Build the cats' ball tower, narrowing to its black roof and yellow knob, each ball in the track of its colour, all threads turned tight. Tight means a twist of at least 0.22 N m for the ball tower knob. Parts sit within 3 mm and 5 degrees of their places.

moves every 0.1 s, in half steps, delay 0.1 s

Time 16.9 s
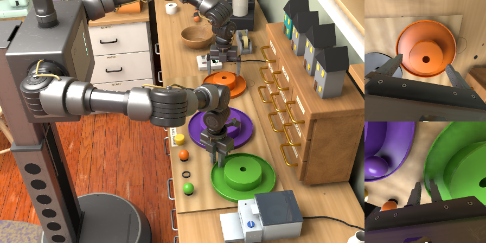C540 R513784531500600499576500436008e474685491 L528770649500600500599500483110e472675672

hold
hold
hold
R496490500
R495478503500498500500
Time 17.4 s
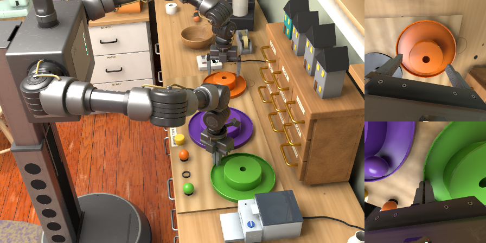C540 R513783531500600499576500436003e474685491 L528770649500600500599500483110e472675672

R490452510500494500500
R484428521500488500500e502456520
R478402538499480498500e501436530
R470392552499474498500e500430539
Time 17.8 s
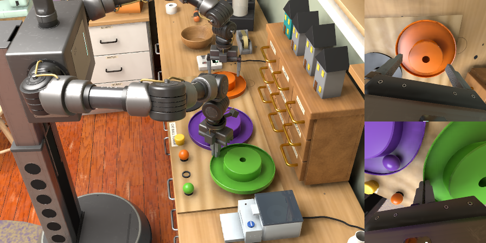C540 R512770535500600500581500442003e473675491 L528770649500600500599500483110e472675672

R467388563499470498500e498428548
R465386567500468500500e493418560
R463392572498464501500e487414570
R460400579500460500500e486422575
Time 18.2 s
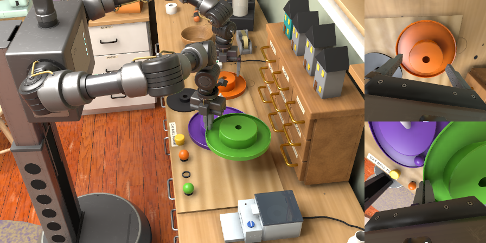C540 R506748548500600500592500461003e471657499 L528770649500600500599500483110e472675672

R454422589500456500500e489444580
R450444596500452500500e492464586
R451472595500454500500e495484586
R458490582499458498500e497496578
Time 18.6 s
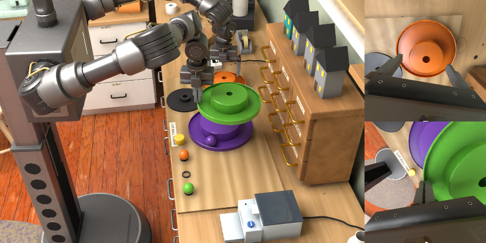C540 R497735567499600500600501492003e468647513 L528770649500600500599500483110e472675672

R468508560499470498500e500508560
R478514538502480499500e504516544
R487520517502490499500e507520524
R493518504
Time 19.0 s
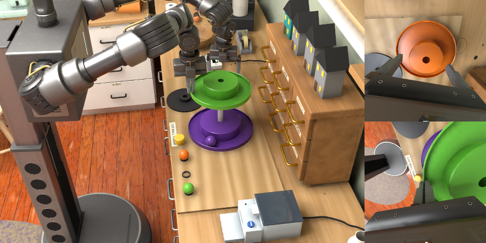C540 R493737577499600500600501509003e468648521 L528770649500600500599500483110e472675672

hold
hold
R496500500
hold
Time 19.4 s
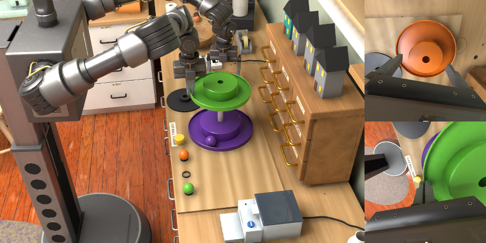C540 R493739577500600500600500509003e469649522 L528770649500600500599500483110e472675672

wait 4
R496500498
hold
hold
R496506498501500497500
R496510498
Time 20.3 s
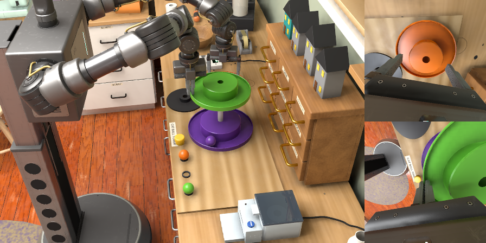C540 R493739577500600500600500509003e469649522 L528770649500600500599500483110e472675672

R495516496501500497500
R497518495500500496500
R498518497
R496514498
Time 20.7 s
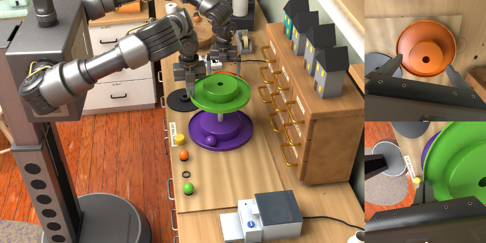C540 R493742576501600500600499509003e470651521 L528770649500600500599500483110e472675672

R496510500
R496506500
hold
R496500498
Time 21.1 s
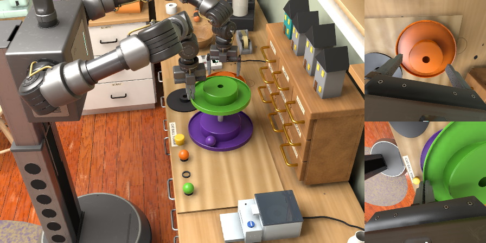C540 R493744576501600500600499509003e470652522 L528770649500600500599500483110e472675672

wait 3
R497500499
hold
R498502501
R496502500
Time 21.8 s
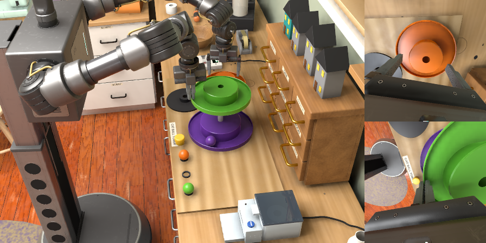C540 R493744576501600500600499509003e470652522 L528770649500600500599500483110e472675672

R494500501
R493500500
R492500498
hold
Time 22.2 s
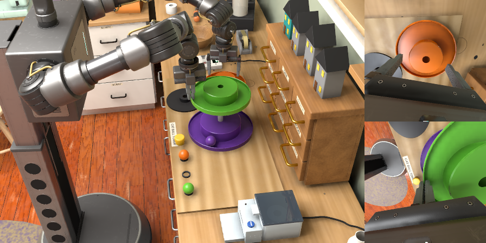C540 R493744577501600500600499509003e470652522 L528770649500600500599500483110e472675672

R495500496
hold
R498500497
hold
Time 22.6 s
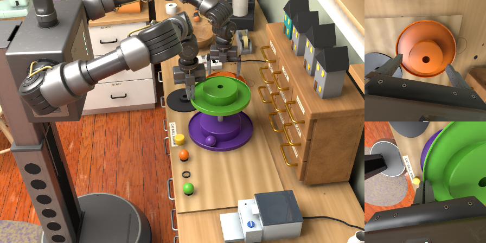C540 R493744576501600500600499509003e470652521 L528770649500600500599500483110e472675672

R499500498
R498500501
hold
R495500499
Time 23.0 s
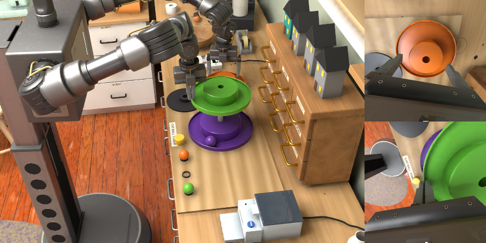C540 R493744576501600500600499509003e470652522 L528770649500600500599500483110e472675672

hold
R495500499
hold
hold
R496508500
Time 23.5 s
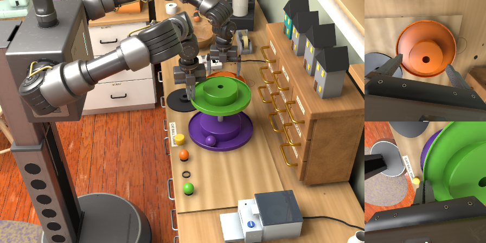C540 R493744576501600500600499509003e470652521 L528770649500600500599500483110e472675672

R495520499
R496540498
R496556498
R496568498
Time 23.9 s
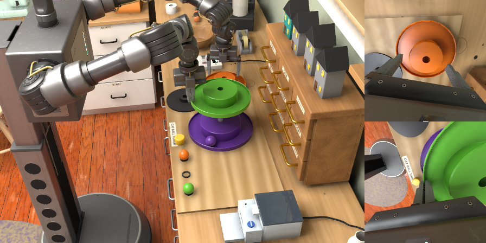C540 R493750576501600500600499509003e472657522 L528770649500600500599500483110e472675672

R497574499e513556515
R497572499e512554516
R496564498e511554515
R496550498e509546511
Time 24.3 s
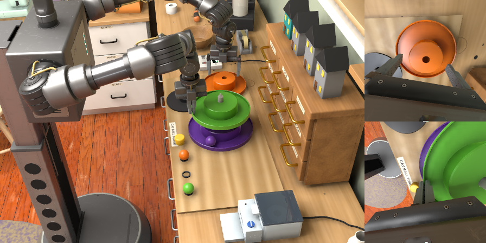C540 R493764576501600500600499509003e474666524 L528770649500600500599500483110e472675672

R495540499e506538510
R496526500e503526510
R495516499500500500517e502518508
R496508498
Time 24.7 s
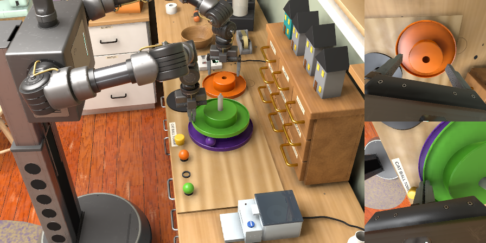C540 R493771576501600500600499509003e475671525 L528770649500600500599500483110e472675672

hold
hold
R497498499
R497490499
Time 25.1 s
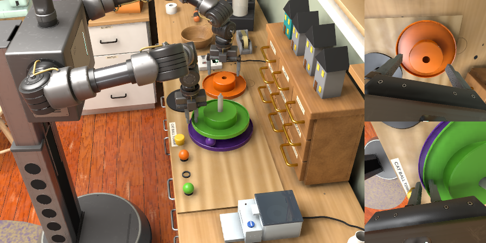C540 R493772576501600500600499509020e475671525 L528770649500600500599500483110e472675672

R496480498
R495460496
R496444489500502500540
R493440472500506500540
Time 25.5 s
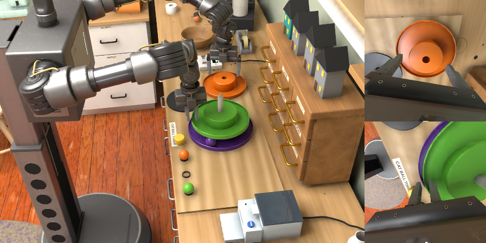C540 R493766576501600500600499509020e474666523 L528770649500600500599500483110e472675672

R493450448500510500540
R491472417500516500530e497482428
R489494393501520502500e497496407
R489510377501524502500e494508395
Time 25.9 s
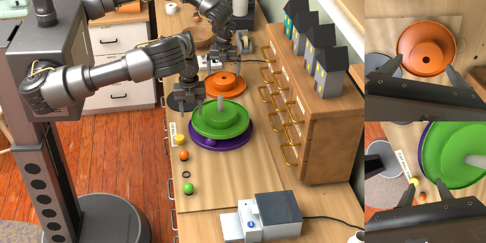C540 R492758564502600500600498501062e473660508 L528770649500600500599500483110e472675672

R488518371501526502500e490516390
R488522368498526501500
R488520371498526501500
R488520368498526501500
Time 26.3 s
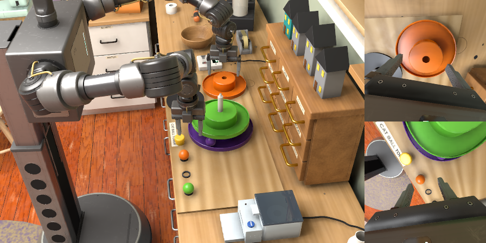C540 R491761539501600500599499483062e469662484 L528770649500600500599500483110e472675672

R488518371500526500500
R489520373500524500500e459520406
R489520381500522500500e459516422
R491520406500518500500
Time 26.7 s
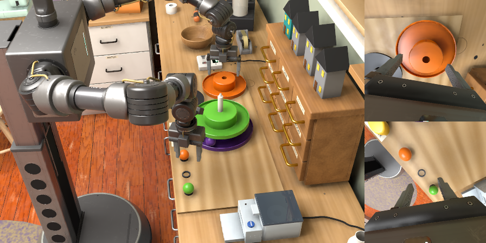C540 R489764513500600500594500466062e459665463 L528770649500600500599500483110e472675672

R492522431500514500500
R493520460498508501500
R495518480498504501500
R497510495
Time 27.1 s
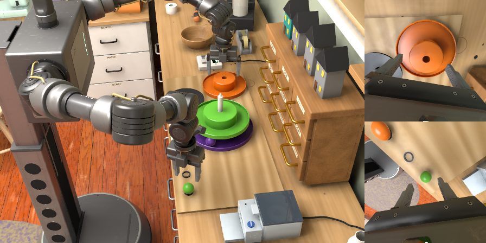C540 R487768501500600500591500458062e455668456 L528770649500600500599500483110e472675672

hold
hold
hold
hold
hold
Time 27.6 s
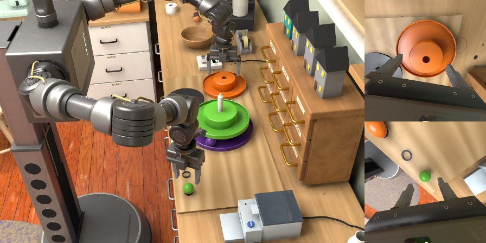C540 R488769500500600500591500458062e455669456 L528770649500600500599500483110e472675672

R498502501
hold
R498500501
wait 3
R496512500
R496522500
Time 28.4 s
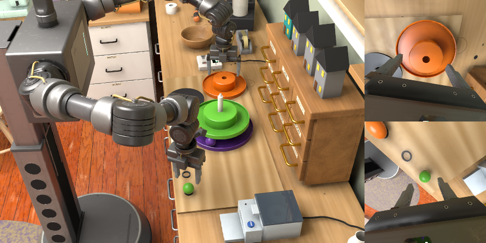C540 R488769501500600500591500458062e455669456 L528770649500600500599500483110e472675672

R497538499
R498550501
R498554501
R498548501
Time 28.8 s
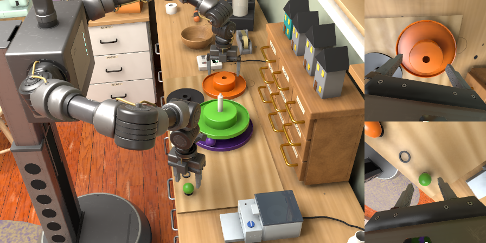C540 R488777501500600500591500458062e457675457 L528770649500600500599500483110e472675672

R496534500e512536509
R496522500500500500471e509534508
hold
hold
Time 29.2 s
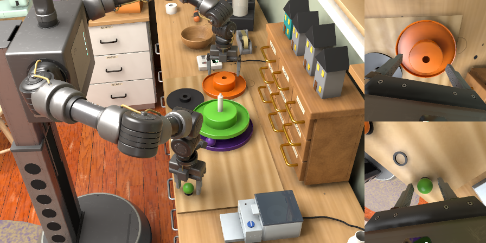C540 R488783501500600500591500458053e458680457 L528770649500600500599500483110e472676672

hold
R497502499
hold
R497500499
R497492499
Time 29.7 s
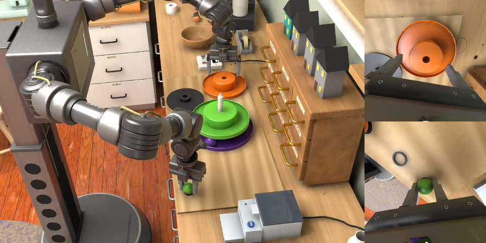C540 R488783501500600500591500458037e457680457 L528770649500600500599500483110e472675672

R498482504500502500500
R502466520500504500500
R507454540500504500500
R516450567500508500500
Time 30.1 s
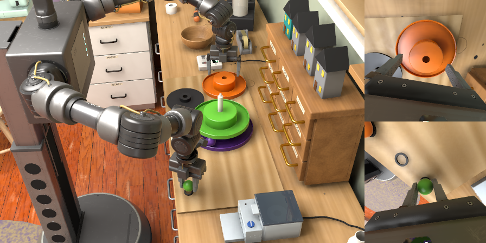C540 R489778503500600500590500456037e458677459 L528770649500600500599500483110e472675672

R523450591500510500500
R528456608500512500500e554478601
R530460615500514500500e552482609
R532460618500514500500e547484616
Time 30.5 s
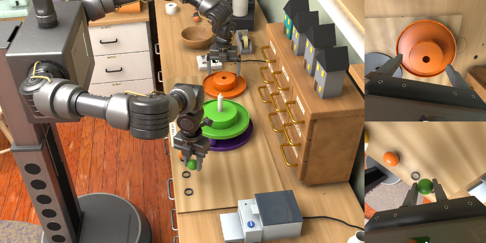C540 R494769521500600500587500450037e467671475 L528770649500600500599500483110e472675672

R529460617500514500500e539488619
R530460615502514499500e532490618
R529462613501514497500e525494619
R526468605502514499500e518494614
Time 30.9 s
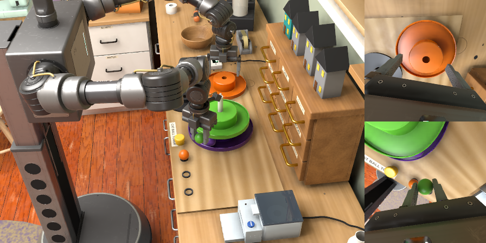C540 R501761545500600500581500442037e473667496 L528770649500600500599500483110e472675672

R520478590500512500500e509490608
R514492564e504492586
R509508539499504498500e503504565
R502518515
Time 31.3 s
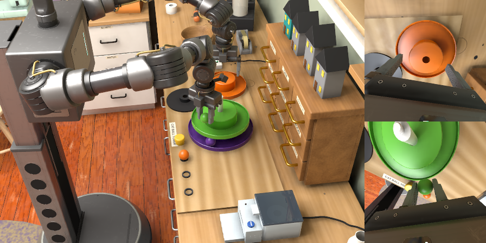C540 R506757562500600500577500436037e474665512 L528770649500600500599500483110e472675672

R498520501
R495514496
hold
hold
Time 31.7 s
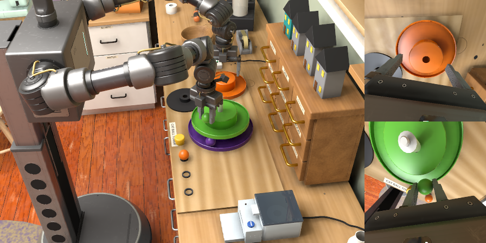C540 R507760563500600500577500436037e475666513 L528770649500600500599500483110e472675672

hold
hold
hold
hold
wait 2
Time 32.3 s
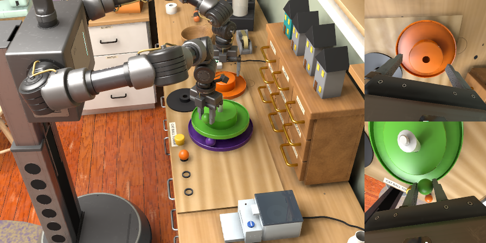C540 R506760563500600500577500436037e475666513 L528770649500600500599500483110e472675672

R494502497
hold
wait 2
R497508499 L493510500
R496518500 L493520500
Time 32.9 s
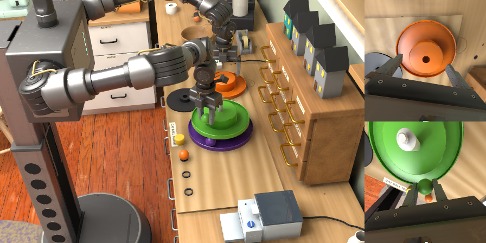C540 R506760562500600500577500436037e475666513 L528770649500600500599500483110e472675672

R495530499 L495534499
R495538499 L497542499
R496538498 L496546500
R496534498 L494542501
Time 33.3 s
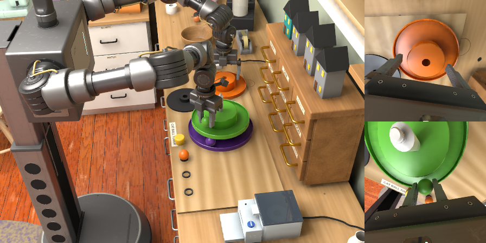C540 R506766563500600500577500436037e476671513 L529776649500600500599500483110e473681671

R496524498 L493530500
R495516499500500500513 L493518500502500499478
L493508500
hold
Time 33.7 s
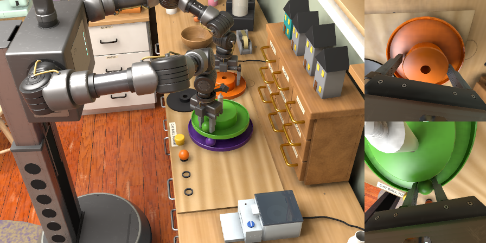C540 R506770563500600500577500436043e476674514 L529782649500600500599500483101e473683670

hold
R495500499 L493500500
R495490499 L492492498
R495478499 L493480495501500502504
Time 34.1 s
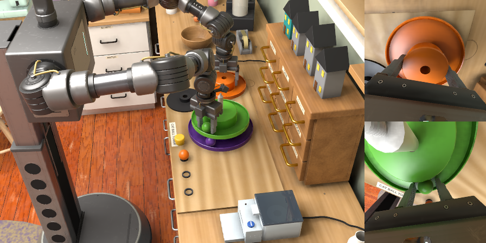C540 R506770563500600500577500436050e476673513 L529782649500600500599500483095e473683670

R496460498 L493456483500502500500
R494448497500500500512 L490434467500506500500
R485448490 L486416444500512500500
R474460478e494474482 L484406424501516502500
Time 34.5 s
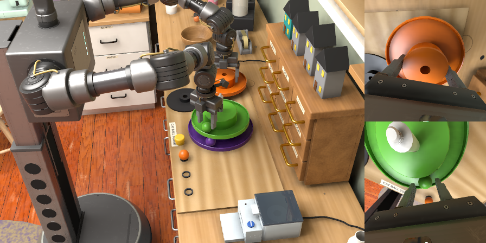C540 R506761562500600500577500436053e475667512 L528772645500600500598500480095e473675669

R454488457e495486459 L483404411501518502500
R437512439 L482408404501520502500
R423532427501500502500 L481410403500520500500
R417538425 L482410404500520500500
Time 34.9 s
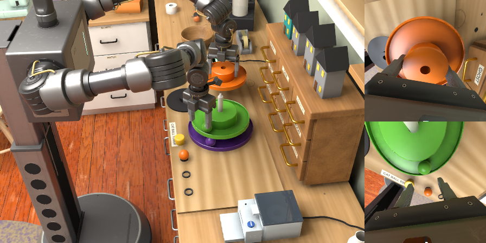C540 R497760554500600500577499436062e473665499 L526753627500600500594500467095e473662658

R425540435 L481418400500522500500
R441538451 L480428394501524502500e492462382
R467530471 L478450386501524502500e488470371
R482522485 L478468383500524500500e488488371
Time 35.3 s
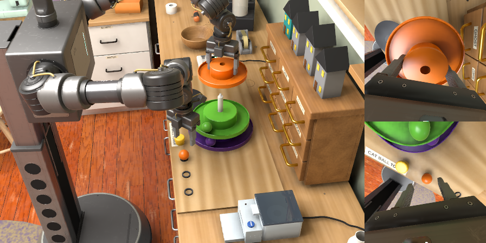C540 R484767542500600500577500436062e472670488 L523737606500600501588500453095e470651640

R493512495 L478486386500524500500
L480498401500522500500
L482510425498518501500
L485518451498512501500
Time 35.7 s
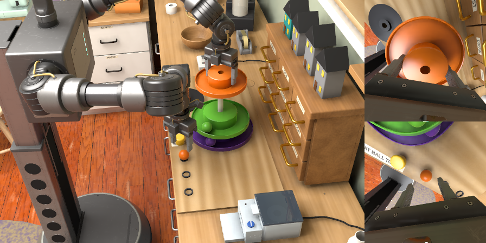C540 R483769541500600500577500436062e472671487 L520734584500600501579501439095e467651622

R497500502 L490520478
L492520493
L492514502
hold
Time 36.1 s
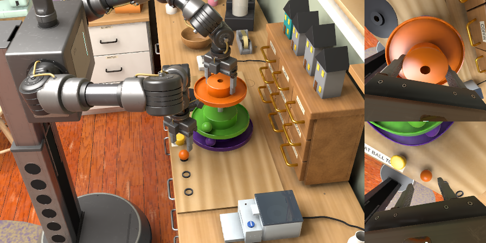C540 R483769541500600500577500436062e472671487 L520737579500600500577500436095e467654619

hold
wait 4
R497500502 L491504505
L491504505
hold
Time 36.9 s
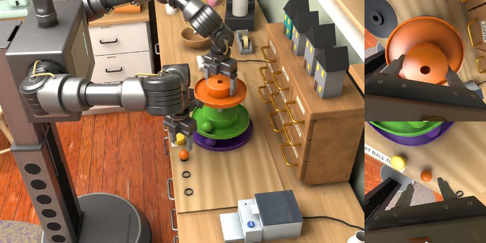C540 R483769541500600500577500436062e472671487 L520737579500600500577500436095e468654619

hold
R496502500 L493508504
L493512504
L492518502
L490522503
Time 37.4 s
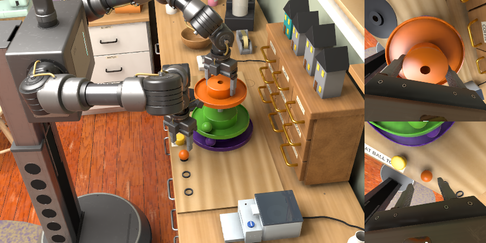C540 R483769541500600500577500436062e472671488 L520739579500600500577500436095e468655619

L491522505
L493516504
L492512502
hold
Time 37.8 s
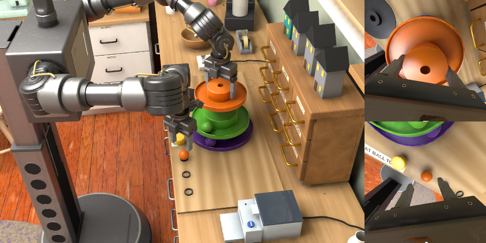C540 R483769541500600500577500436062e472671488 L520742580500600500577500436095e469656620

L490508503
hold
hold
hold
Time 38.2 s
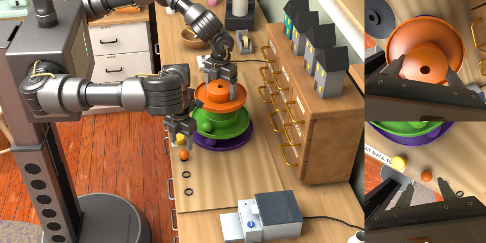C540 R483769541500600500577500436062e472671488 L520743579500600500577500436095e469657620

L491510505
L491520505
R500508500 L491536505
R502520499 L491548505
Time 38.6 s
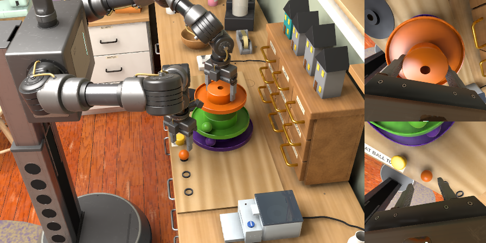C540 R483770541500600500577500436062e472672488 L520746579500600500577500436095e470659620

R503536498 L491554505
R502550499 L493552504
R499554498 L491544505
R497550499e507536512 L491534505
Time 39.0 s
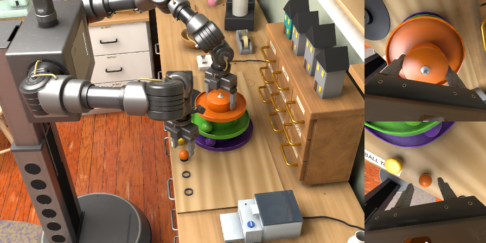C540 R484778541499600500577500436062e473678488 L520755579499600500577500436095e471665620

R496534500 L491522505
R497520502499502498471 L491516505502500499515
R497510502
hold
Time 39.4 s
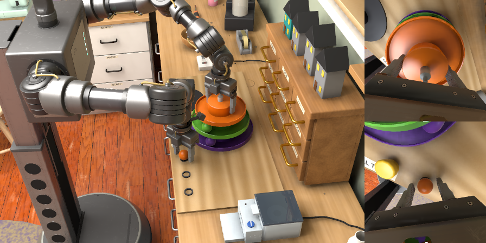C540 R484783541500600500576500435042e473681490 L520758579500600500577500436099e472666620

hold
hold
hold
L492500502
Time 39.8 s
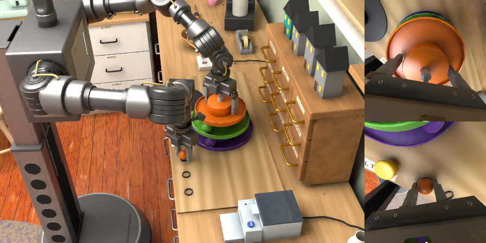C540 R484783541500600500576500435037e473681490 L520759580500600501577500436110e472667620

L492492502
L493478504
L491452508
L485430513500500500465
